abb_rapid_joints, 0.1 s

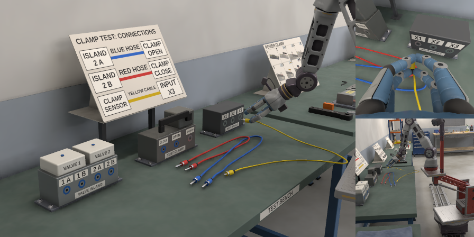R joints 32 27 139 -51 -40 105, 765 -164 99, 76 11 -64, 14 -99 -1, 0, tips 18 -3 146, 18 6 148, -18 3 147, -18 -15 146. Torso joints 435. Base. Camera 185 1427 620, 47 -83 -31, -87 -49 1
MoveAbsJ [32.3,26.8,138.7,-51.2,-39.9,105.1], vmax, fine, tool0;
g_MoveTo 0.0;
Set_thumb [18.4,-2.6,146.1];
Set_index [18.4,5.9,147.6];
Set_middle [-18.4,2.8,146.6];
Set_ring [-18.4,-14.8,145.9];
Set_torso [434.8];
Set_base [0.0,0.0,0.0];

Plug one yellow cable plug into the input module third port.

MoveAbsJ [35.7,28.8,135.6,-46.2,-38.3,104.6], vmax, fine, tool0;
Set_thumb [18.4,32.4,119.3];
Set_index [18.4,-44.1,101.9];
Set_middle [-18.4,-43.5,102.9];
Set_ring [-18.4,33.3,109.6];
Set_base [0.0,-0.1,0.0];
